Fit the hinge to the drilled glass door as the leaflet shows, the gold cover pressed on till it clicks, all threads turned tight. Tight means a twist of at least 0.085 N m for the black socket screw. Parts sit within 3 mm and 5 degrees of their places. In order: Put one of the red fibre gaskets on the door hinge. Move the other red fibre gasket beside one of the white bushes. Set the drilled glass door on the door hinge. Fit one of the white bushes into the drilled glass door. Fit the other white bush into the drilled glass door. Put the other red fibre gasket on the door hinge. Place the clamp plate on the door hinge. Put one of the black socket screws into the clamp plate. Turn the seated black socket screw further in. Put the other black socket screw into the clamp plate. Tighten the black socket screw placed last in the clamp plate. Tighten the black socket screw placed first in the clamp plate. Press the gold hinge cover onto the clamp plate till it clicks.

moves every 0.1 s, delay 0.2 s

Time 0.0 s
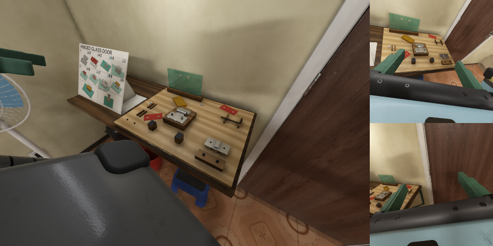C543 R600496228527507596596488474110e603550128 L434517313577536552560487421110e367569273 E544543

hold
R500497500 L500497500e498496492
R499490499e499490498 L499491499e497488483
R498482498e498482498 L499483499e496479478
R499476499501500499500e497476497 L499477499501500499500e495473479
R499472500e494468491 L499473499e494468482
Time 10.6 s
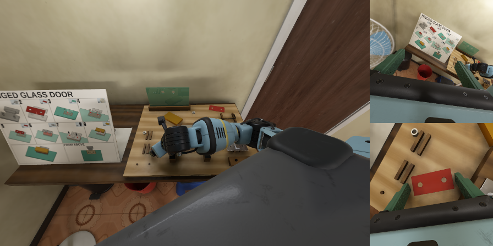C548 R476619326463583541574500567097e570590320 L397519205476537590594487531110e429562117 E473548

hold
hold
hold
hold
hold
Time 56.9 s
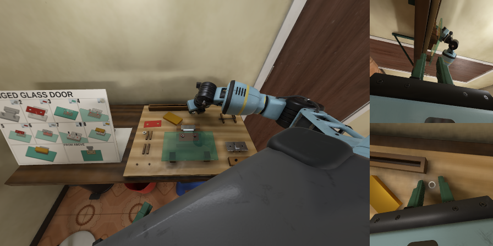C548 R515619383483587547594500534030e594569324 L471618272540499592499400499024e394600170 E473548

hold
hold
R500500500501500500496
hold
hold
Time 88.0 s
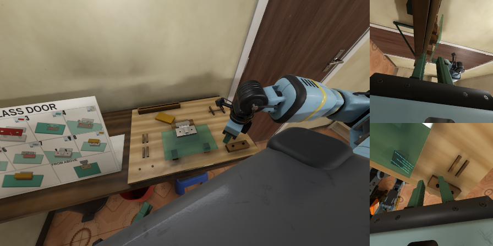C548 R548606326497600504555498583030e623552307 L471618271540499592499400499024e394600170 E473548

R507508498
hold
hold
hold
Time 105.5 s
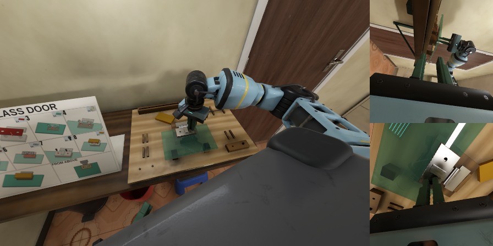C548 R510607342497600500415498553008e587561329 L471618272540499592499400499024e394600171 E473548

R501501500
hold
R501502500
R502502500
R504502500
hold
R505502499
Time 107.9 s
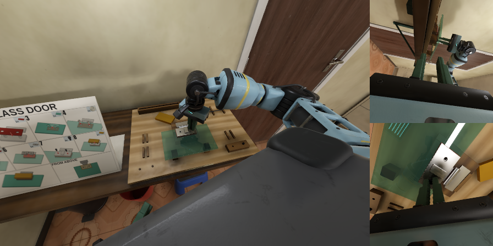C548 R510607341497600501416497554008e587561329 L471618271540499592499400499024e394600170 E473548

R501501496
R501502495
hold
hold
R500502497
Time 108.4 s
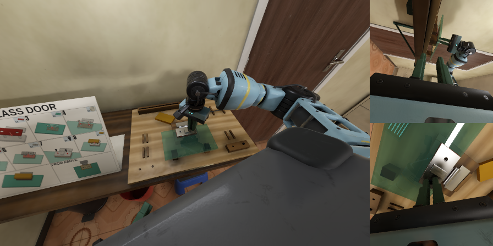C548 R510606341497600501416496554008e588561328 L471618271540499592499400499024e394600170 E473548

R500503498
R500502500
R499502501
hold
R499502502
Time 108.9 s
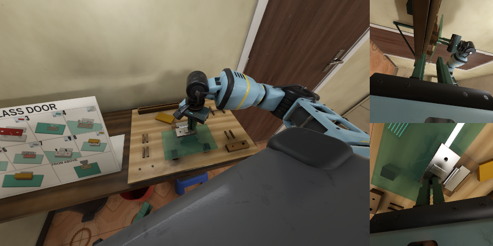C548 R510607341497600501416497554008e587561329 L471618272540499592499400499024e394600170 E473548

R499502502500501500500
R500502501
hold
R499502501
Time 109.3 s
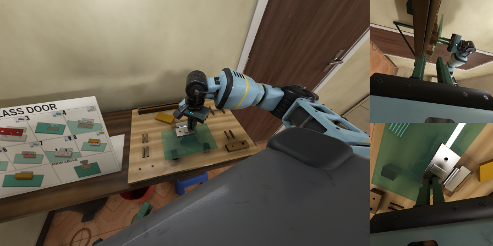C548 R510607341497600500416498554008e587562329 L471618272540499592499400499024e394600171 E473548

R499501500
R498501500
R498502499
R497502499
R496501498
R495501498
hold
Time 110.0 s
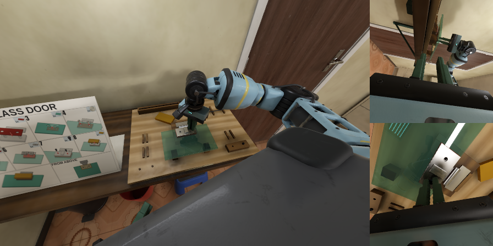C548 R510607341498600500416498554008e587562329 L471618272540499592499400499024e394600170 E473548

R496500498
R498498499
R499498500
R500499500
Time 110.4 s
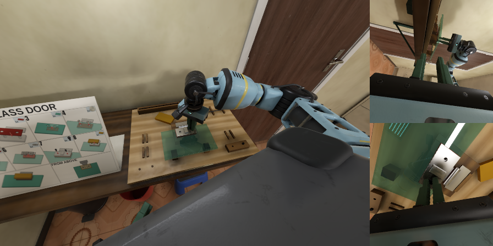C548 R509607341498600501416498554008e586562329 L471618271540499592499400499024e394600170 E473548

R500500500
R500502500
R499503500
R500504500
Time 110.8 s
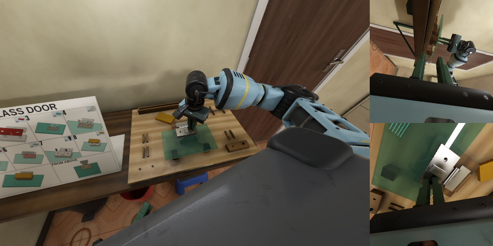C548 R510607341497600500416498554008e587562329 L471618272540499592499400499024e394600170 E473548

hold
R500503500
hold
R500502500
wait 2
R499502500
R498502501
hold
R497502502
R496502503
hold
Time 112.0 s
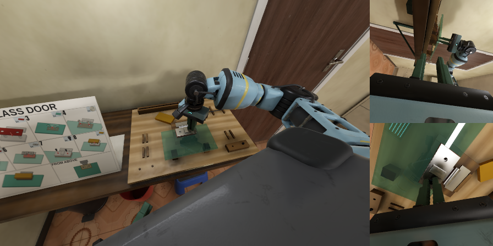C548 R509607341497600500416498554008e586562329 L471618272540499592499400499024e394600170 E473548

R497501503
R498501502
R499501501
R500501500
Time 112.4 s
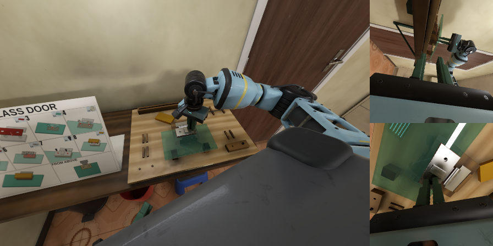C548 R509607341498600500416499554008e586562329 L471618272540499592499400499024e394600171 E473548

R501502500
R502502499
hold
hold
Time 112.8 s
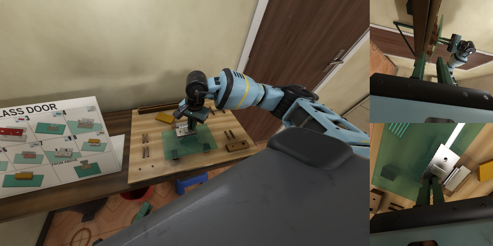C548 R510607341497600500416497554008e587562329 L471618272540499592499400499024e394600170 E473548

hold
R501502499
R501502500
R502503500
R502503501
R502502502
R502502503
hold
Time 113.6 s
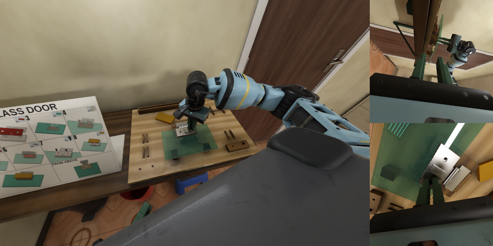C548 R510607341497600500416497554008e588562329 L471618272540499592499400499024e394600170 E473548

R503502503
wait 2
R502502502
R501502501500500499510
R501502501500500499508
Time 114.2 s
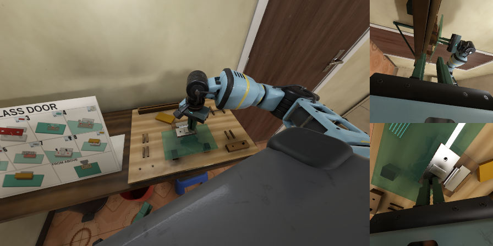C548 R510607342496600500416497554008e588562329 L471618272540499592499400499024e394600171 E473548

hold
hold
hold
hold
hold
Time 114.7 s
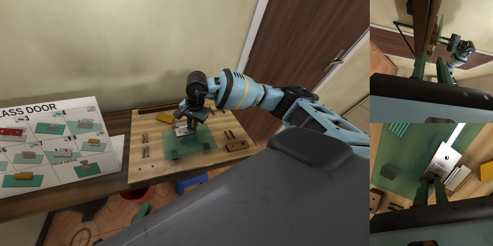C548 R510607342497600500416498554016e587562329 L471618271540499592499400499024e394600170 E473548

R500501500500500500497
hold
R500500500
R499499500500500498500
hold
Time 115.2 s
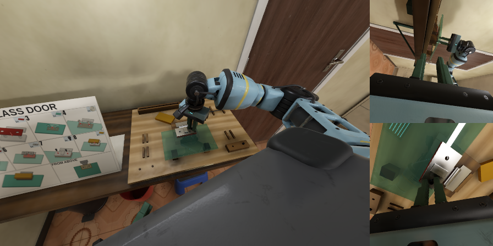C548 R510607342497600500416498554013e587562329 L471618271540499592499400499024e394600170 E473548

R499500499
R500500500501500499500
R500500500
R500500500500500500500
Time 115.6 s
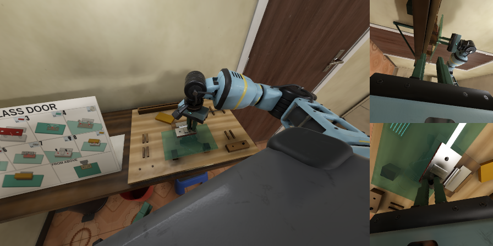C548 R510607341499600500416499554013e586562329 L471618271540499592499400499024e394600170 E473548

R500500500500500500487
hold
hold
hold
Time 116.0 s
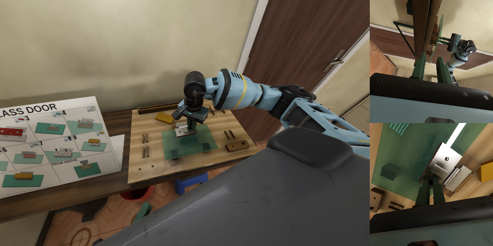C548 R510607341500600501416500554008e586562329 L471618271540499592499400499024e394600170 E473548

R500501500500513500500
R500501500499536501500
R500501500499553501500
R500501500500557500500
R500501500500558500500
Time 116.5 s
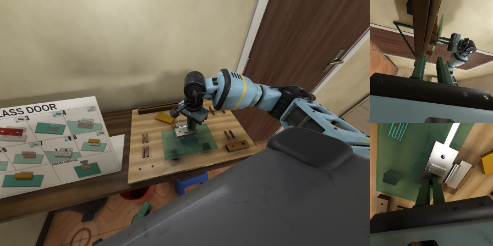C548 R510607341500600500432500573008e586562329 L471618271540499592499400499024e394600170 E473548

R500501500500559500500
R500501500500558500500
R500501500500558501500
R500501500500558501500e500504499
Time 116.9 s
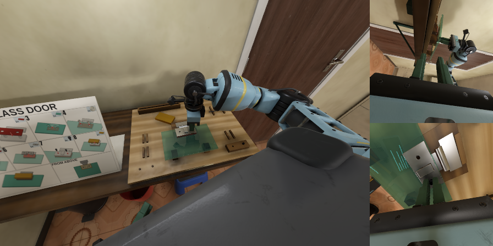C548 R510607341500600500512500599008e585565329 L471618271540499592499400499024e394600170 E473548

R500501500499558500500
R500501500499558500500
R500501500500559501500
R500501500500558501500
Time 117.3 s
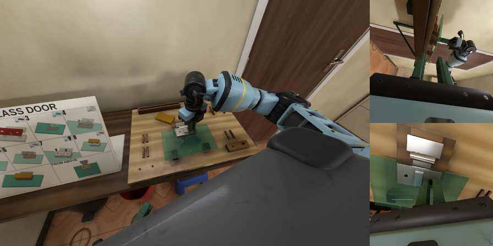C548 R510607341500600500584500555008e585567328 L471618271540499592499400499024e394600170 E473548

R500501500499557500500
R500501500499558500500
R500501500500558500500
R500501501500559500500
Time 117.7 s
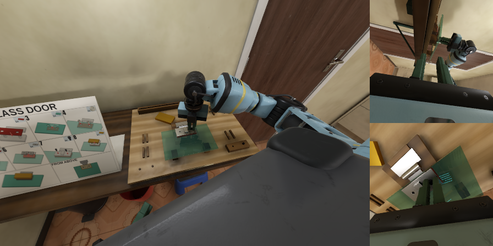C548 R510607341500600500596500470008e584571327 L471617271540499592499400499024e394600170 E473548

R500501501500559501500
R500500501500545501500
R500500500500521500500
R500500500500506500510
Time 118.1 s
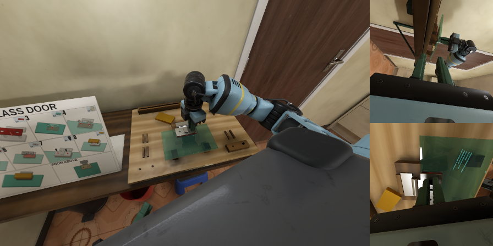C548 R510607341500600500538500407008e582575326 L471618271540499592499400499024e394600170 E473548

R500500500500501500506
hold
R500500500500499500500
hold
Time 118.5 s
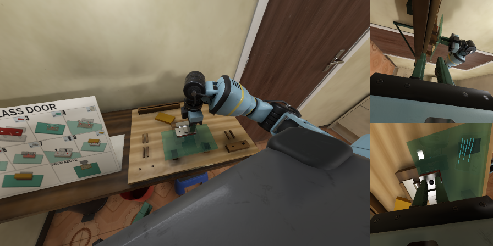C548 R510607341500600500519500402014e582576326 L471617271540499592499400499024e394600170 E473548

hold
R501492500500482500516e507476507
R505484499500464500500e514457511
R518485496500457500500e525462504
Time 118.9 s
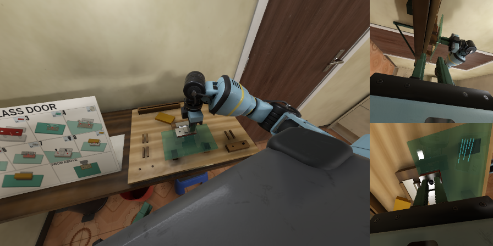C548 R510607341500600500520500402014e582576326 L471618271540499592499400499024e394600170 E473548

R531494491500456500500e534480494
R540498490500456500500e541488486
R544501489500456500500
R545501489500457500500
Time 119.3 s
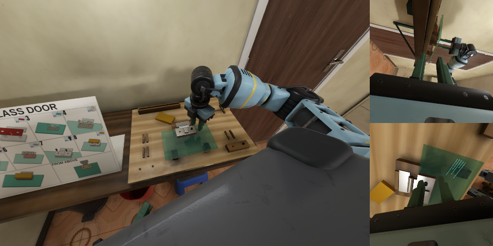C548 R517602339500600501572501430030e592561327 L471618271540499592499400499024e394600170 E473548

R545503488500457499500
R545502488500456499500
R546502488500456499500
R545503489500456500500
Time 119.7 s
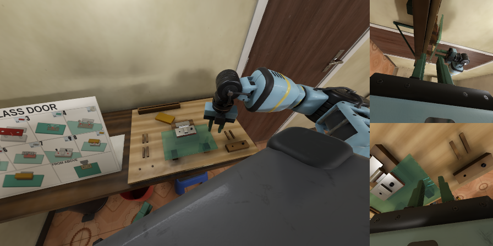C548 R536603335500600501599500488030e611557317 L471618272540499592499400499024e394600171 E473548

R544504489500456500500
R541505489500456499500
R535507491500456499500
R522511494499456500500
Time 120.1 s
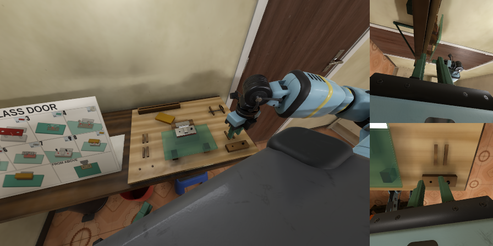C548 R556604329499600501586500551030e628548302 L471618272540499592499400499024e394600171 E473548

R511513497499458500500
R504509500500474500500
R501504501500491500500
hold
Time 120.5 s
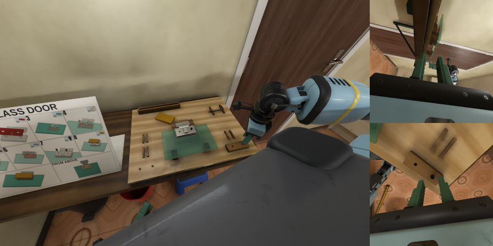C548 R566609326500600500538500593030e635541292 L471618272540499592499400499024e394600171 E473548

hold
R500506500500500500491
R500513500
R500515500
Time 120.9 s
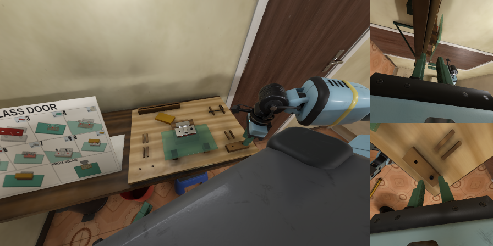C548 R567610327500600500530500595030e635541292 L471618272540499592499400499024e394600171 E473548

R501512500
R500507500
hold
R500500500
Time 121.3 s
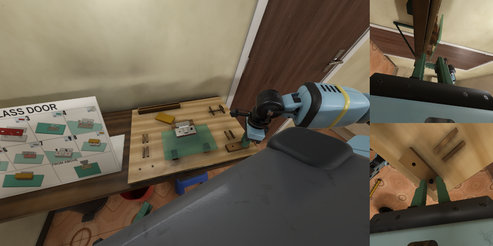C548 R567615326500600500530500595021e634543293 L471618272540499592499400499024e394600170 E473548

R500500500500500500479
hold
hold
hold
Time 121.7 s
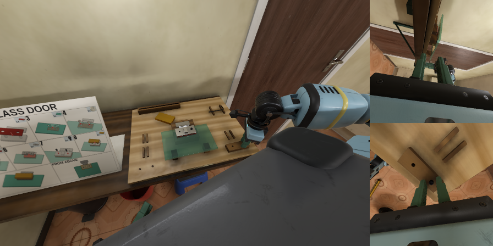C548 R567616327500600500530500595017e634543293 L471618272540499592499400499024e394600171 E473548

hold
hold
R500490500
R500478500501499500500
R496466501501491499500
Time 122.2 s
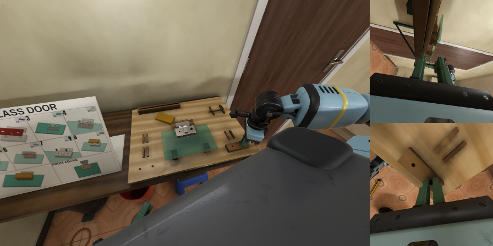C548 R567616326500600500530500595008e634543293 L471618272540499592499400499024e394600170 E473548

R488463502500483499500
R471474504499479500500
R456489507499478500500
R449498509500478500500e461531546
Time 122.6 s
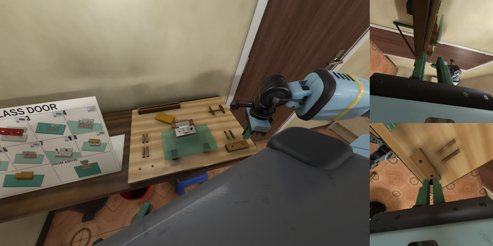C548 R563601327500600501513499599008e634542294 L471618272540499592499400499024e394600171 E473548

R448500509501478500500e457525543
R449500508501479500500
R448500508500479500500
R449500508500479500500
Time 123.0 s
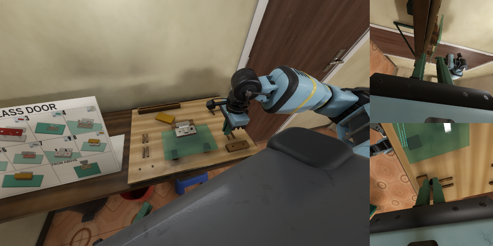C548 R541600331500600500480500598008e619553312 L471618271540499592499400499024e394600170 E473548

R448500509500479500500
R448500508500478500500e449505522
R449500507501478500500e452494519
R451500508501479501500e454492515
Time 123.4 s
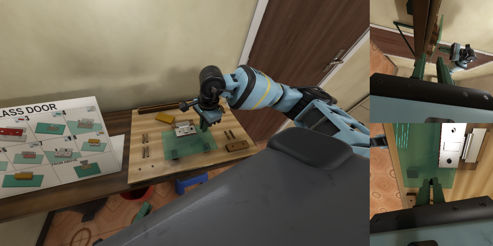C548 R518600335501600499450501586008e596561325 L471618271540499592499400499024e394600170 E473548

R456502507500479501500e459497510
R471509505500479501500
R486513502500480501500
R496511500500487500500
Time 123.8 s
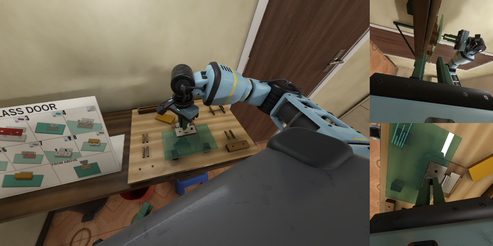C548 R499600338500600500424500565008e576559332 L471618271540499592499400499024e394600170 E473548

hold
hold
hold
R500502501
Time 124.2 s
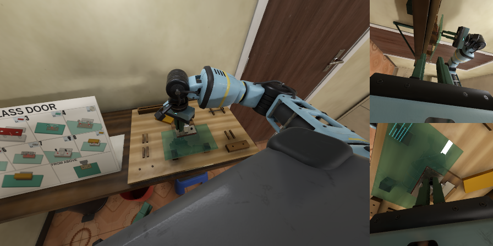C548 R497604338500600500415500553008e573560333 L471617271540499592499400499024e394600170 E473548

R500503501
R500504500
R500504500
R500504500
R500504500
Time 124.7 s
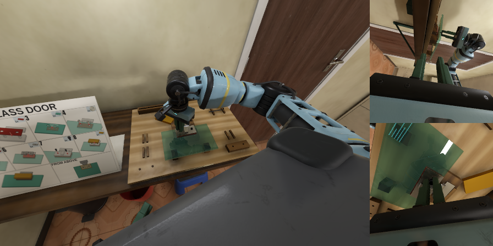C548 R496605338500600500415500553008e573561332 L471617271540499592499400499024e394600170 E473548

R500503500
R500503500
hold
hold
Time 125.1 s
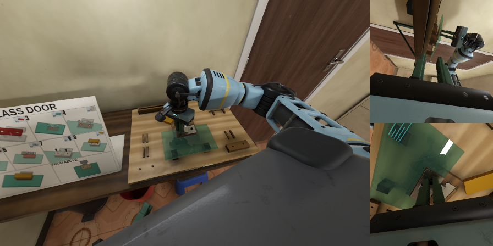C548 R496606338500600500415500553008e573561332 L471617271540499592499400499024e394600170 E473548

R500502500
R500501500
R501501500
hold
hold
hold
R500502500
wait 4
R500502501
hold
hold
R500503501
hold
hold
R500502500
R500501500
hold
R501501500
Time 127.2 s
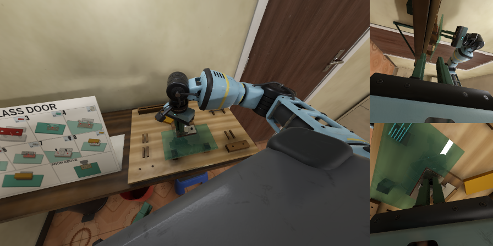C548 R496606338500600500415500553008e573561332 L471617271540499592499400499024e394600170 E473548

hold
R500502500
R500502500
R500502500
hold
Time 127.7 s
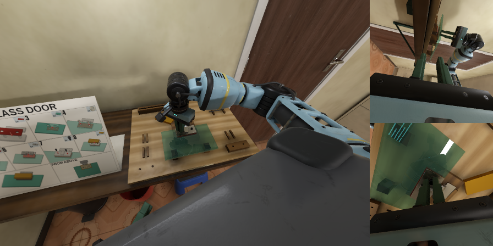C548 R497606338500600500415500553008e573561332 L471617271540499592499400499024e394600170 E473548

hold
R500501500
R500501500500504501500
R500502500500524501500
R500502500500545500500
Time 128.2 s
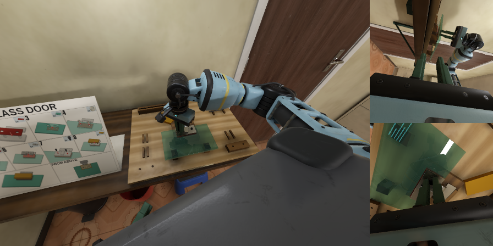C548 R497607338500600500416500554008e573562332 L471617271540499592499400499024e394600170 E473548

R500502500500555500500
R500502500500557500500
R500502500499558500500
R500502500499558501500
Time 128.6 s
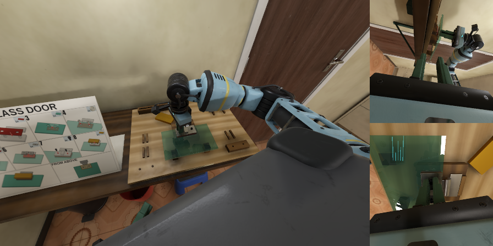C548 R497607338500600501466499594008e573563332 L471617271540499592499400499024e394600170 E473548

R500502500500558500500
R500502500500558500500
R500502500500558500500
R500501500500557500500
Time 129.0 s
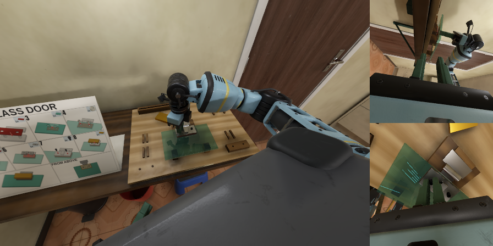C548 R497607338500600500550500587008e572567331 L471617271540499592499400499024e394600170 E473548

R500501500500557501500
R500501500500557501500
R500501500499558500500
R500501500499558500500
